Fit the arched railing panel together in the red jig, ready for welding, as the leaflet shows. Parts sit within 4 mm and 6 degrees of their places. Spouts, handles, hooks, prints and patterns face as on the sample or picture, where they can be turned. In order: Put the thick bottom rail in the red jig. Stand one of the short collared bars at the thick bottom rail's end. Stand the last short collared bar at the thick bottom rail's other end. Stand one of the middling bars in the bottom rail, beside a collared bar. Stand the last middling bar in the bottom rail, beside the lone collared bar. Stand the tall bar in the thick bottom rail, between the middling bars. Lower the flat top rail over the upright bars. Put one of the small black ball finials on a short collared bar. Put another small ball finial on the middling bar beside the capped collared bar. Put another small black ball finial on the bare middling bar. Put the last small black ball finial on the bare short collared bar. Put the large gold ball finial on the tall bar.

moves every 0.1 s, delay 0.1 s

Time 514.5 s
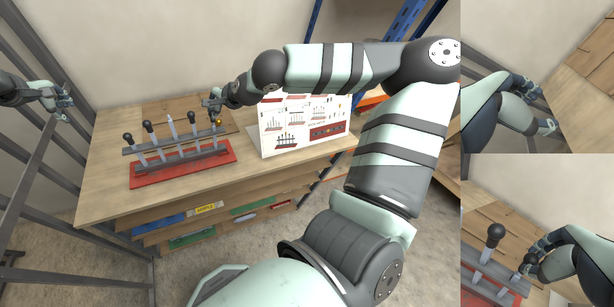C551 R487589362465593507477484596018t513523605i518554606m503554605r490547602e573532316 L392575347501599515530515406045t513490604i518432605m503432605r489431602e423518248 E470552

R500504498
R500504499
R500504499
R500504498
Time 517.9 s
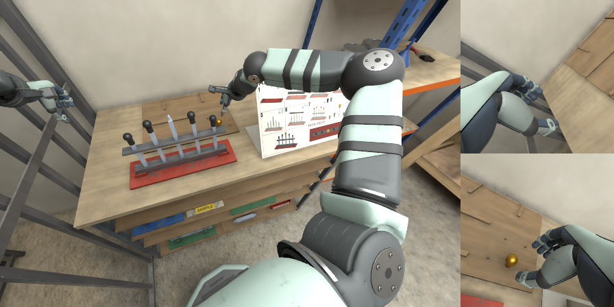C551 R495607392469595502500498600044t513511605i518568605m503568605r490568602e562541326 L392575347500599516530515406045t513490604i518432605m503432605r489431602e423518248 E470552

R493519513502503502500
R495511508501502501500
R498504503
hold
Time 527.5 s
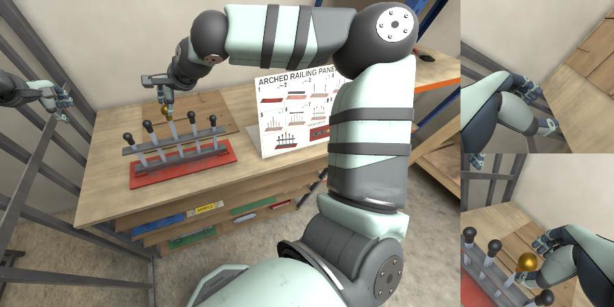C551 R457575353469595491453493588046t513510605i518568606m503568605r490569603e550523316 L392575347501599515530515406045t513490604i518432605m503432605r489431602e423518248 E470552

R511478495499501502500
R518477492498501502500e516498496
R524476488
R529476486499500501500
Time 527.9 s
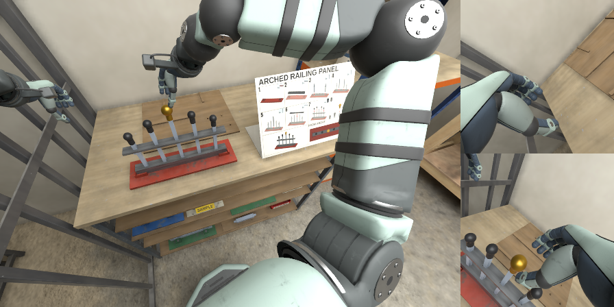C551 R462566351466594489454494588045t513510605i518568606m503568605r490569603e555521314 L392575347501599516530515406045t513490604i518432605m503432605r489431602e423518248 E470552

R529477485500500500500
R527480486502500498500
R521485489502499498500
R514491493501499498500
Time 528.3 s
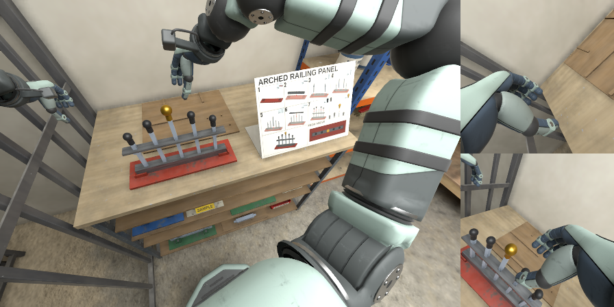C551 R474556345466594489454494588045t513510605i518568606m503568605r490569603e566519308 L392575347501599516530515406045t513490604i518432605m503432605r489431602e423518248 E470552

R508495496501500498500
hold
hold
hold
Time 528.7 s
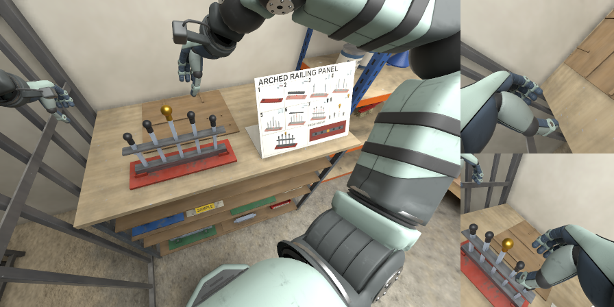C551 R478554344468594490453493588045t513510605i518568606m503568605r490569603e569519306 L392575347501599515530515406045t513490604i518432605m503432605r489431602e423518249 E470552

R500499499
hold
hold
hold
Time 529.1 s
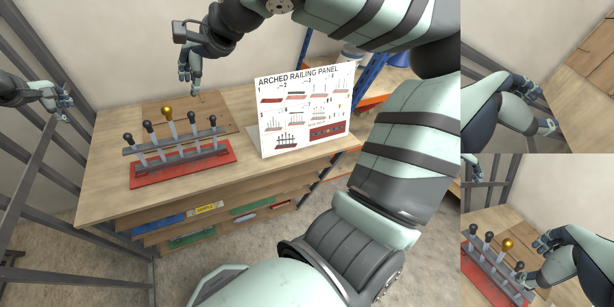C551 R478553344469594490453493588045t513510605i518568606m503568605r490569603e569519306 L392575347501599515530515406045t513490604i518432605m503432605r489431602e423518249 E470552

hold
hold
hold
hold
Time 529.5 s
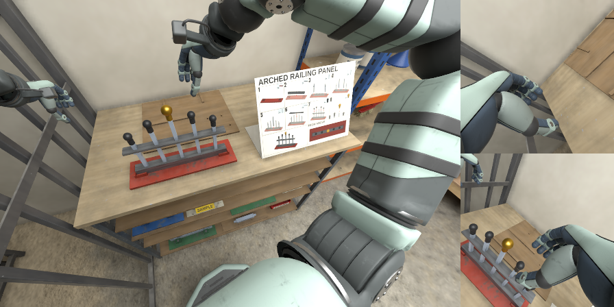C551 R478554344469594490453493588045t513510605i518568606m503568605r490569603e569519306 L392575347501599515530515406045t513490604i518432605m503432605r489431602e423518249 E470552

done
